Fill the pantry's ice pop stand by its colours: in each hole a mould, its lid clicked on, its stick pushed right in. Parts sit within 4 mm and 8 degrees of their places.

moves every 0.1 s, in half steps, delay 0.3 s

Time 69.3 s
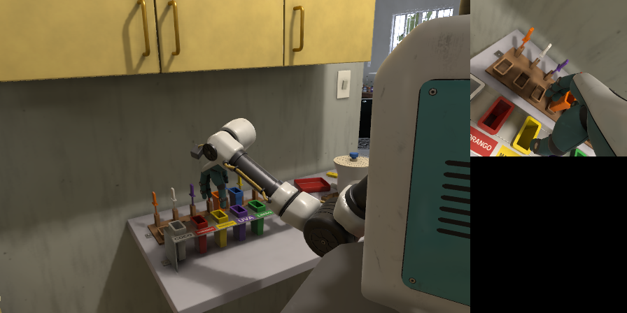C517 R490595479500600499450501586072t515503624i523590626m506591625r490541565l479539560e553582406

B497479446
B498485460
B499492477
hold
hold
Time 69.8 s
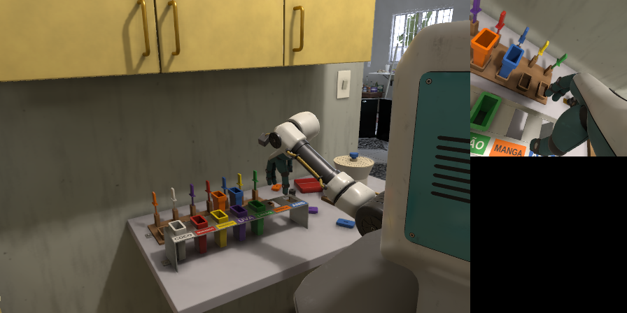C517 R535596498499600499470501595072t515503624i523590626m506591625r490541565l479539560e578582412

hold
hold
hold
hold
hold
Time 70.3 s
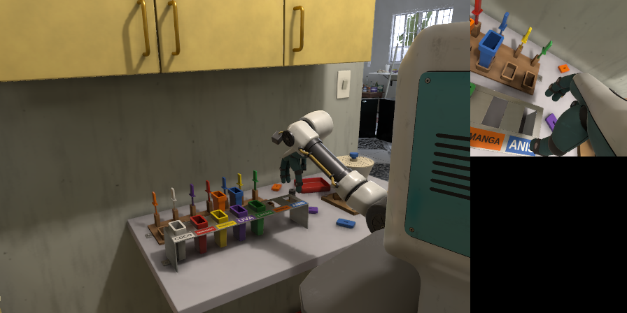C517 R539595498500600499472501596072t515503624i523590626m506591625r490541565l479539560e579582412

hold
hold
R484496497500498500500
R466494500
R439492501500494500500
